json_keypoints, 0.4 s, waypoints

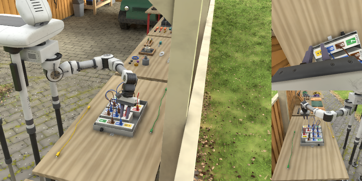R 749 -107 152, -5 -31 -95, -99 16 0, 26. Base. Camera 1152 -1315 1026, -24 84 -48, 96 28 2
{"arm": {"points": [755.6, -69.4, 266.3, 772.0, -110.3, 152.4, 726.8, -103.2, 152.5]}, "base": [0.0, 0.0, 0.000]}

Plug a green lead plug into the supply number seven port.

{"arm": {"points": [878.1, 80.9, 179.9, 897.4, -7.9, 98.2, 851.7, -5.8, 98.0]}, "base": [0.0, 0.1, 0.000]}
